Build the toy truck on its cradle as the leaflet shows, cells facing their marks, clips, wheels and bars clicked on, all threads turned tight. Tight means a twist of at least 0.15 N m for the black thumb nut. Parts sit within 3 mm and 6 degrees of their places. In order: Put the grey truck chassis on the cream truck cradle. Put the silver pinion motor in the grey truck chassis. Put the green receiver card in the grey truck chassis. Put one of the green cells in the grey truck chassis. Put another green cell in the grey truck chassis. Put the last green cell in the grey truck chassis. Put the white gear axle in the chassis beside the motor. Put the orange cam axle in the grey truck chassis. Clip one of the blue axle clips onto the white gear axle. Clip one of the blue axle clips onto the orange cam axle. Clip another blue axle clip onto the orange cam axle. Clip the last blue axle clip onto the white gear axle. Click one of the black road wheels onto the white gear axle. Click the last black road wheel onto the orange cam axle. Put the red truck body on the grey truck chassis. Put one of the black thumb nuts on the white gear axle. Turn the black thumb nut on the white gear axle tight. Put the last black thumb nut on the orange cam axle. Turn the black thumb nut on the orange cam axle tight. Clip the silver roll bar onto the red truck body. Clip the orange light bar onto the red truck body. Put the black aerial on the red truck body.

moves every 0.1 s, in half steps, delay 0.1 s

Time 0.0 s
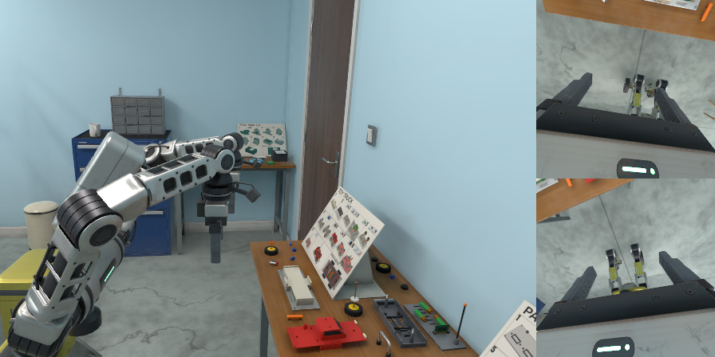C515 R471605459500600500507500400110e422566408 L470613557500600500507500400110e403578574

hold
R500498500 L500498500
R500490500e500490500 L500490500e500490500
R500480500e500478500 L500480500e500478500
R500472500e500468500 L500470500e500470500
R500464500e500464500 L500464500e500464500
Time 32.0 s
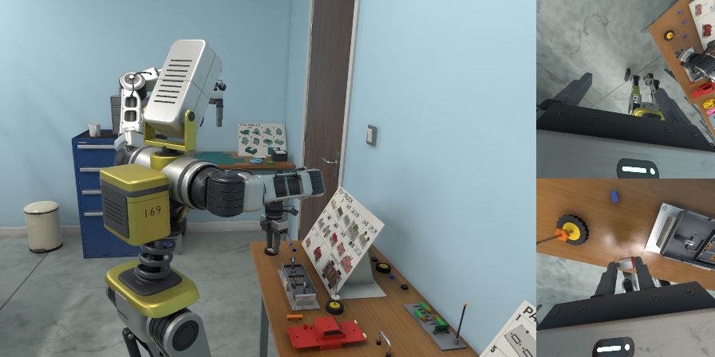C515 R507664582501600500561500420032e529580520 L441555628500600500573500431110e380520595

R481488426500570500500
R487492425500570500500
R498494433498570501500e530480459
R512496446498570501500e524484460
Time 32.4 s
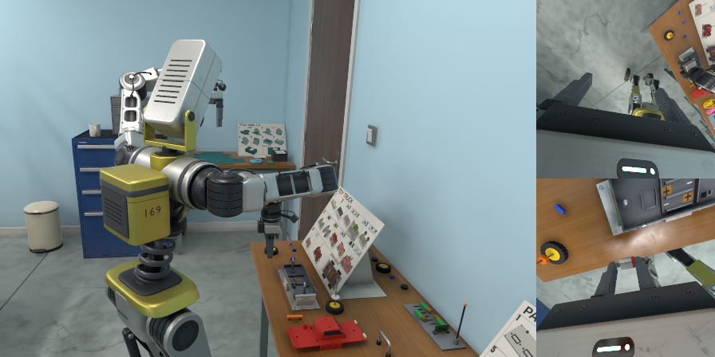C515 R504661565500600500505500400032e537575511 L441555628500600500573500431110e380520595

R526496459500570500500e522492461
R540496469500570500500e522494456
R553496481500570500500e517496464
R561498490498570501500e514498467
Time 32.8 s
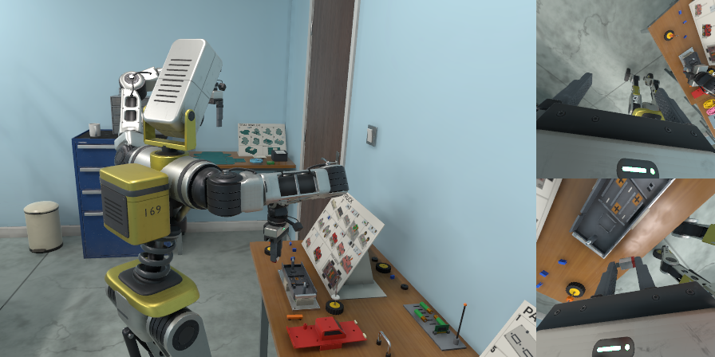C515 R509660557500600500459500409032e542572502 L441555628500600500573500431110e380519595

R561502495500570500500
R555510498500568500500
R546518498499566498500
R533526498499562498500
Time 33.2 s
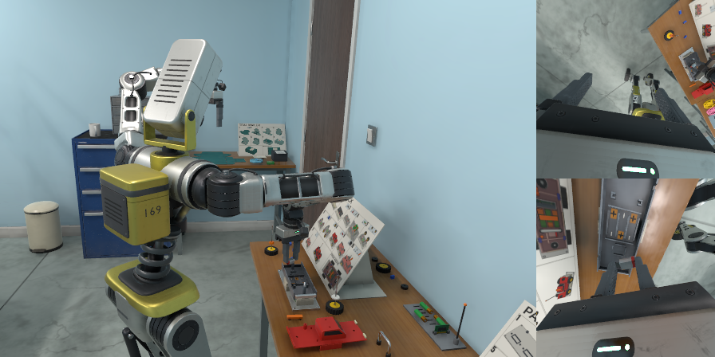C515 R524661555500600500414500449032e545573495 L441555628500600500573500431110e380519595

R520530499502552499500
R509524500502536499500
R503518501500522500500
hold
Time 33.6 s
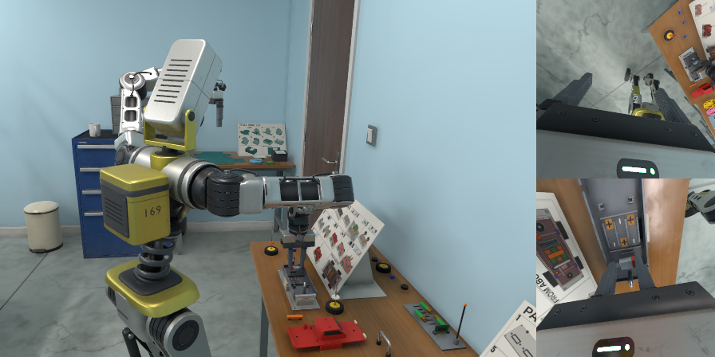C515 R527667555500600500402500481032e545577494 L441555628500600500573500431110e380519595

R500502500500502500500
hold
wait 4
R500502500
R497504499
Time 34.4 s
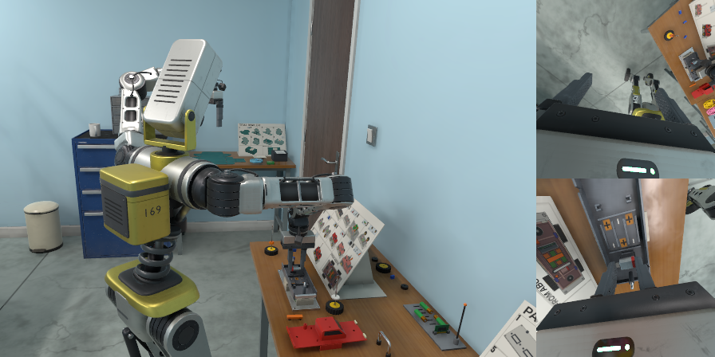C515 R528667555500600500401500484032e545577495 L441555628500600500573500431110e380519595

R497506499
R500508500
R500508500
R500508500
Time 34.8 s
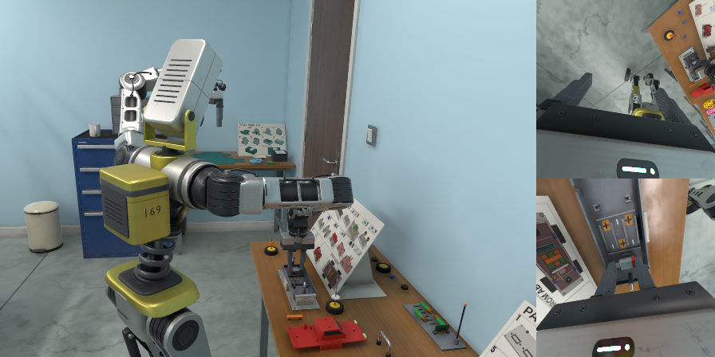C515 R527668555500600500401500483032e545578495 L441555628500600500573500431110e380519595

R500508500
R500508500
R500508500
R500508500
